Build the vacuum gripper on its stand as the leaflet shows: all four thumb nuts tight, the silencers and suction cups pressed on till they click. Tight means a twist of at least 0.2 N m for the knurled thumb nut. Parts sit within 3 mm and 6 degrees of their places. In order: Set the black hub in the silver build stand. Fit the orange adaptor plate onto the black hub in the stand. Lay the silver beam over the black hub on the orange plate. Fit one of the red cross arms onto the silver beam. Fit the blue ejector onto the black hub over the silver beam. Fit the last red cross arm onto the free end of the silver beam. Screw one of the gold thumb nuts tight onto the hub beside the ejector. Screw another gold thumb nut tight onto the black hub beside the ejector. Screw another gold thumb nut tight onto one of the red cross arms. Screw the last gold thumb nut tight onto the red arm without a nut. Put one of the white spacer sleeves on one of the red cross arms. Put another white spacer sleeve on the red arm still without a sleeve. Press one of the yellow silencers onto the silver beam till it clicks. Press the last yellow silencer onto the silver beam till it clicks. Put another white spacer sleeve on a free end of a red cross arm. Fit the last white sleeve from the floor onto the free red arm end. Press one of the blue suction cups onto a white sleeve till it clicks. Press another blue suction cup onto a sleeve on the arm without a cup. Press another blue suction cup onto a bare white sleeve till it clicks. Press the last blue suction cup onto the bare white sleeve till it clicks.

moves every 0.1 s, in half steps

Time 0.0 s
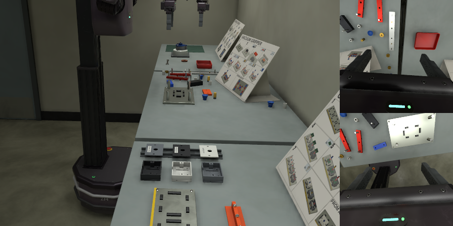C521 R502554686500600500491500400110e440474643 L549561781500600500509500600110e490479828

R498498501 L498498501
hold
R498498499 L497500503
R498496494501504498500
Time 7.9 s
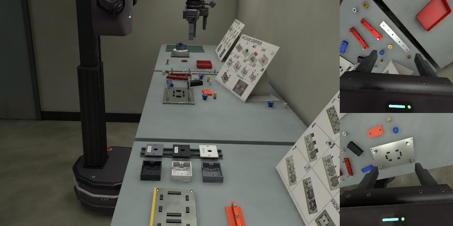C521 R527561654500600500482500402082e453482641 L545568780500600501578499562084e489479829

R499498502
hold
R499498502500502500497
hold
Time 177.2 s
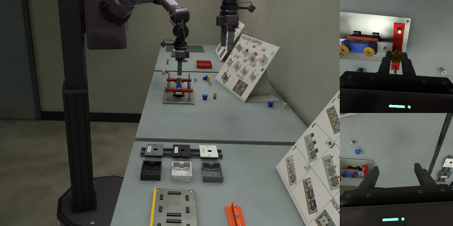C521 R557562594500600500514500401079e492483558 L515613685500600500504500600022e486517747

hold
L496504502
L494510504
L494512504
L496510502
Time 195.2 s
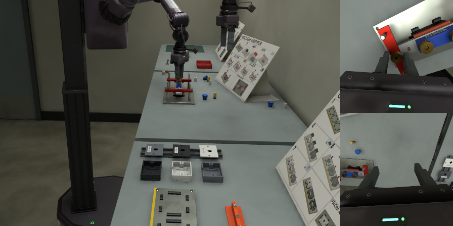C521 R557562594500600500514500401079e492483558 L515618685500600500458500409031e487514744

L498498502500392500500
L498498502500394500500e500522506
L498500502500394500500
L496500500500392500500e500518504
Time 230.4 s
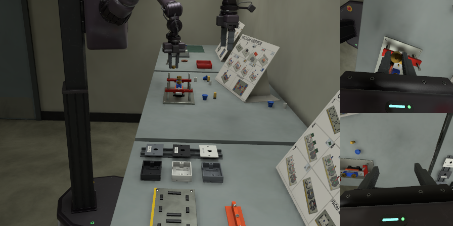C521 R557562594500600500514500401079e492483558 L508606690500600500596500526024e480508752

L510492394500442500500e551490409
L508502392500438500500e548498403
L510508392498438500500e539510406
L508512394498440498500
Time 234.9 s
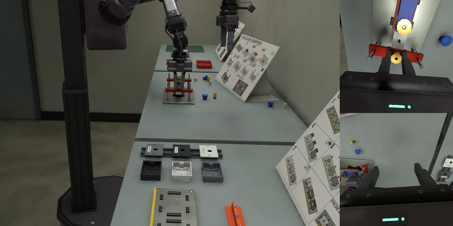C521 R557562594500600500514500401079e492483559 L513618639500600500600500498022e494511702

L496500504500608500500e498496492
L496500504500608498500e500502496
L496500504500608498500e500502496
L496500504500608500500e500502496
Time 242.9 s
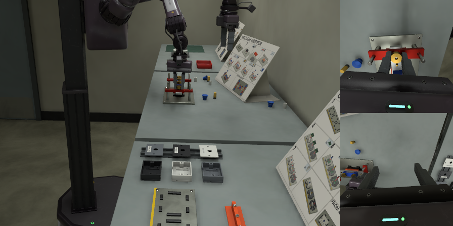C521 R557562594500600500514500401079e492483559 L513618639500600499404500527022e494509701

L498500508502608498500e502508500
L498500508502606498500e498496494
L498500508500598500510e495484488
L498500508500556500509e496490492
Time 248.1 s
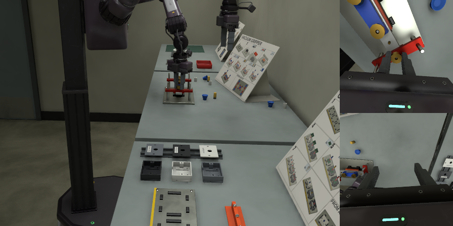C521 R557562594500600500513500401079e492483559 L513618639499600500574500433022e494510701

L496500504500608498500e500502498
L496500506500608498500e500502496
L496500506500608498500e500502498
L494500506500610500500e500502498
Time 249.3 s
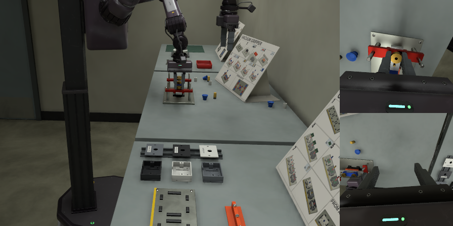C521 R557562594500600500514500401079e492483559 L513618639500600499400500507022e494510701

L497498510502608500500e500502496
L498500508502608498500e500502494
L498500508502608498500e498496494
L498500508502600498510e493482482
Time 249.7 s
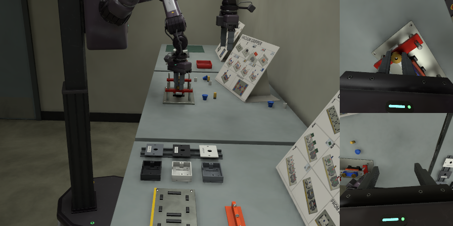C521 R557562594500600500514500401079e492483559 L513618639500600499436500577022e494510701

L498498508502554498509e495486488
L500498508502502498500
L500498506500450500500
L498498502500410500500
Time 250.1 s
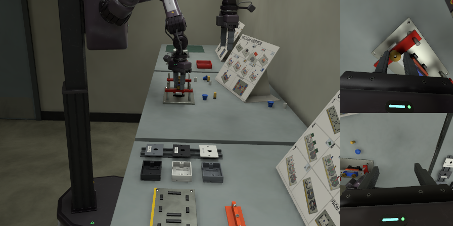C521 R557561594500600500514500401079e492483559 L513618640500600500427500569031e494509701

L496500500500394500500
L498500500500392498500
L498500502500392498500
L496498502500394500500
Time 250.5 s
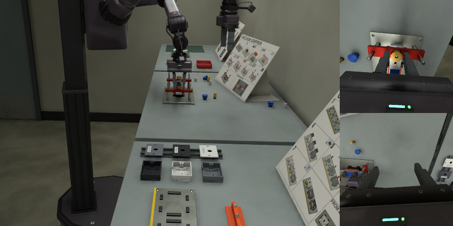C521 R557562594500600500514500401079e492483559 L513618640500600500400500493031e495518705

L496498502500394500500
L498500502500392500500e502522502
L498500500500392500500e500508496
L498498500500392500500e500496498
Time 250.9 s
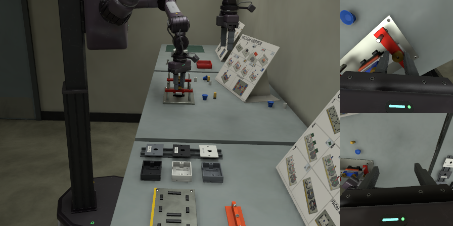C521 R557562594500600500514500401079e492483558 L513618640500600500438500422031e496522706

L496498500500394500500e500500498
L498498502500394500500e500500498
L498498502500392500500e500506498
L498498504500392498500e500508500
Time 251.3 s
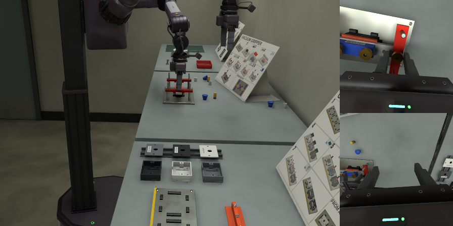C521 R557562594500600500514500401079e492483558 L513618640500600500515500401031e496522706

L496500502500392500500e500502498
L496498500500392500500e500502496
L498498500500392500500e500498496
L496500502500394500500e500500498
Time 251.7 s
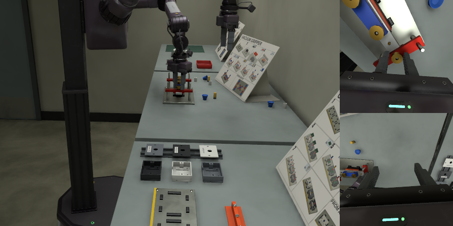C521 R557561594500600500514500401079e492483558 L513618639500600500583500444031e496523706

L498498502500392500500e500500498
L498498502500392500500e500496498
L498498502500392500500e500500498
L496500502500392500500e500498498
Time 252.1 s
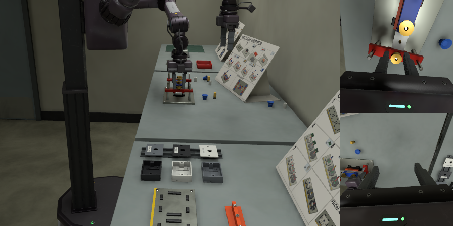C521 R557562594500600500514500401079e492483559 L513618640500600500597500524031e496522706

L498498502500392500500e500500498
L498498502500392500500e500500498
L498500502500392500500
L498498502500400500469
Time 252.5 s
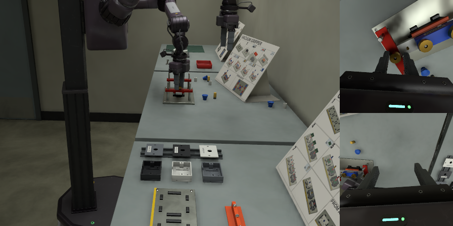C521 R557561594500600500514500401079e491483559 L513618639500600500549500587031e496523706

L496498502500432500500
L498498502500470500500
L498500502500490500500
hold
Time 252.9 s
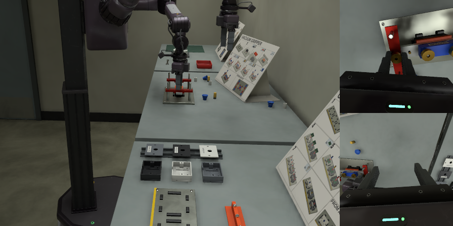C521 R557562594500600500513500401079e491483559 L513618639500600500527500596022e496527707

hold
hold
hold
hold
L498500506500518500500e500488496
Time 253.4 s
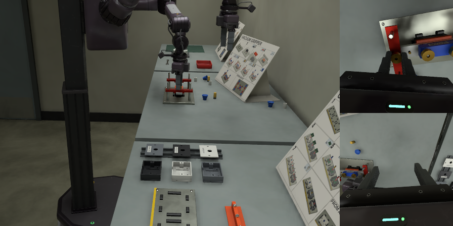C521 R557562594500600500513500401079e492483559 L513618639500600500527500596022e496527707

L498500506500538500500
L498500504500568500500
L498500504500596500500
L498500504500606500500e497468484
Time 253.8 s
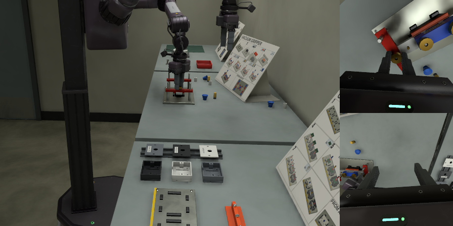C521 R557562594500600500514500401079e492483559 L513618639500600500570500572022e496522706

L498500504500608500500
L496500504500608500500
L496500502500608500500e493464482
L496500502500608500500
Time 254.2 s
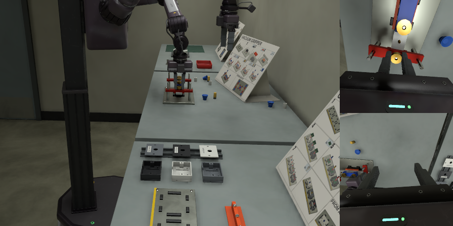C521 R557562594500600500514500401079e492483559 L513618639500600500600500498022e495514703

L496500502500608500500e495478486
L496500502500606500500e496488492
L496500504500606500500e498496496
L494500504500608500500e500502498
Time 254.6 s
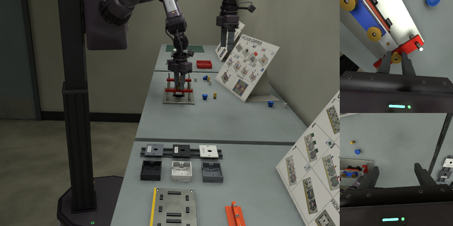C521 R557562594500600500514500401079e492483559 L513618639500600501567501425022e494510701

L494500504500608500500e502506502
L494500504498608500500e502506502
L494500506498606500500e502506502
L494500506500606500500e500500498
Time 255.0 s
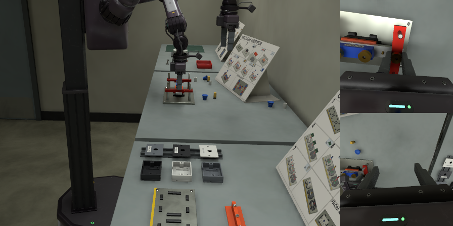C521 R557562594500600500513500401079e492483558 L513618639500600500490500400022e494511701

L494500506500608500500e498498494
L494500508500608500500e500504498
L494500508502606500500e502510500
L493500510502606500500e500502496
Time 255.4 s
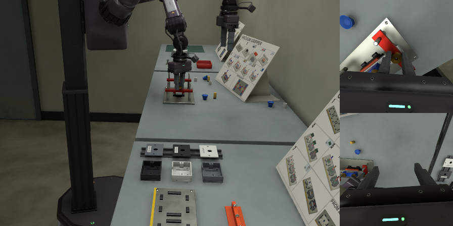C521 R557562594500600500513500401079e492483559 L513618638500600500420500440022e494511701

L493500510502608500500e500502496
L495500510502606500500e500504496
L495500510502606500500e500502496
L497500510502606498500e500502496
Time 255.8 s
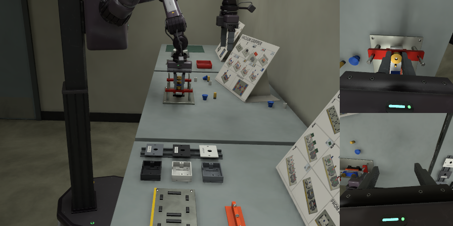C521 R557562594500600500513500401079e492483559 L513618638500600499402500518022e494510701

L497500510502606498500e500502498
L497500510502606498500e498496494
L499500510502598498510e495484488
L499500510502554498509e495486488
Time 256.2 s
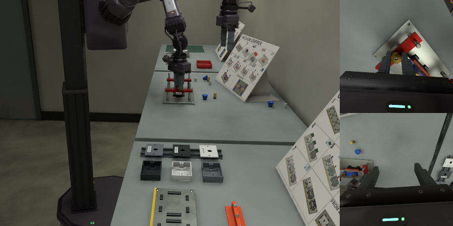C521 R557561594500600500514500401079e492483559 L513619639500600500444500583022e493509700

L500498508502500500500
L500498508500448500500
L500498506500410498500
L498500502500394500500
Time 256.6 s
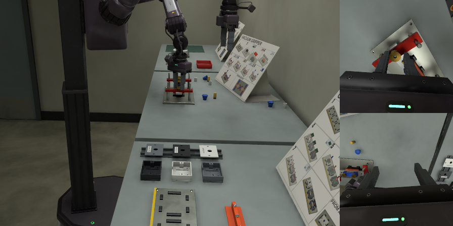C521 R557561595500600500514500401079e492483559 L513618640500600500421500562031e494511702

L496500500500390500500
L498498500502392500500
L498498500502394500500
L498500502500392498500
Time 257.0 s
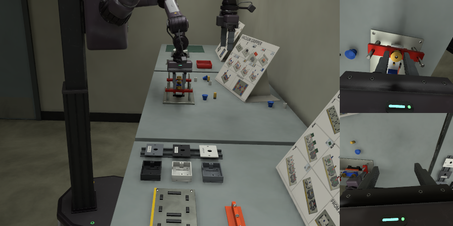C521 R557562594500600500514500401079e492483558 L513618639499600500401500483031e496520705

L496500502500392498500e503528510
L496498502500392500500e500508498
L498498502500392500500e500496498
L498498500500394500500e500500498
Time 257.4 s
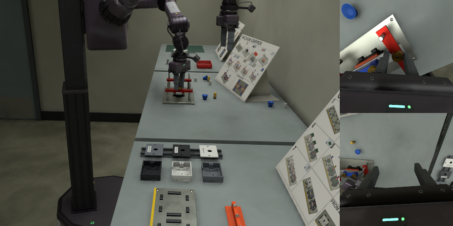C521 R557561594500600500514500401079e491483559 L513619640500600500446500416031e496522706

L498498500500394500500e500498496
L498498502500392500500e500502498
L496500502500392498500e500504498
L496500502500392500500e500500498
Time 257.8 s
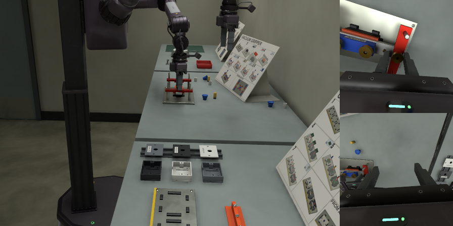C521 R557562594500600500513500401079e492483558 L513619640500600500525500403031e496523706

L498498502500392500500e500502498
L498498502500392500500e500500498
L496498502500392500500e500500498
L498498502500392500500e500498498
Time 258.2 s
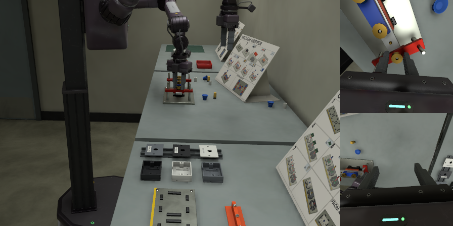C521 R557561594500600500514500401079e492483558 L513618640500600500589500454031e496522706

L498500502500394500500e500498496
L498498502500394500500e500506498
L496500502500392500500e500502498
L496500502500392500500e500498498
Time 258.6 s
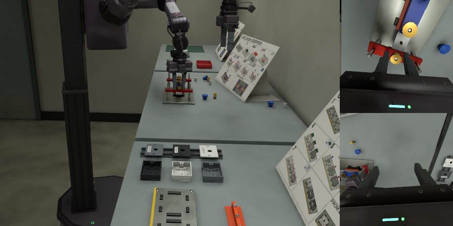C521 R557562594500600500514500401079e492483558 L513619640500600500594500534031e496523706

L498498500500394500500e500500496
L498498502500392500500
L498498502500398500469e502524504
L498500502500432500500
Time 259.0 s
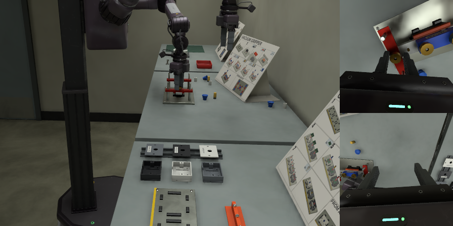C521 R557562594500600500514500401079e492483558 L513619640500600500541500591031e496525707

L498498502500470500500
L498498502500490500500
hold
hold
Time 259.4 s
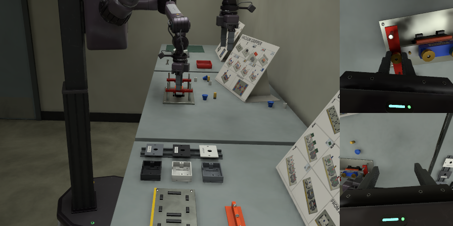C521 R557562594500600500513500401079e492483558 L513619639500600500527500596022e496526707

hold
hold
hold
L498498506500518500500
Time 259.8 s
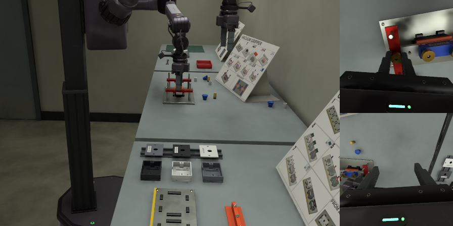C521 R557562594500600500514500401079e492483559 L513619639500600500529500596022e496526707

L498498506500538500500
L498498504500568500500
L498498504500596500500e499468490
L498498504500608500500
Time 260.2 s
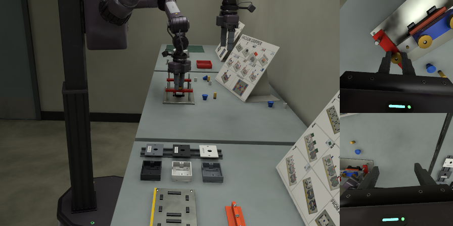C521 R557562594500600500514500401079e492483559 L513619639500600500577500564022e496522706

L498498504500608500500
L498498504500608500500e495464484
L496498502500608500500
L496498502500608500500
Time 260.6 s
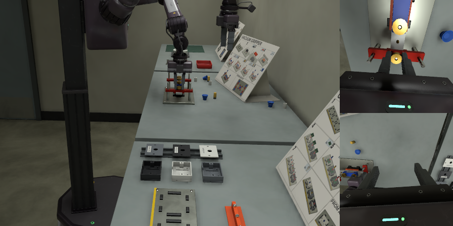C521 R557562594500600500514500401079e492483558 L513619639500600500599500487022e495514703

L496498502500608500500
L496498502500608500500e496488492
L494498502500608500500e500500500
L494498504500608500500e500502500
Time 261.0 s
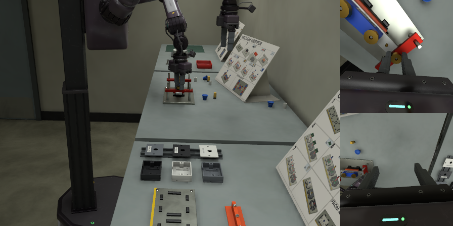C521 R558562594500600500513500401079e492483558 L513619639500600500558500418022e494511701

L494498504500608500500e500502498
L494498504500608500500e500500498
L494498506500608500500e500502498
L494498506500608500500e502508502
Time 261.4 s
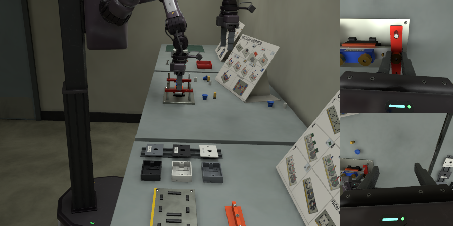C521 R557562594500600500513500401079e491483558 L513619639500600500478500402022e494511701

L494498506500608500500
L494498508500608502500e500500498
L494498508500608500500e502508502
L494498508500608500500e500502498
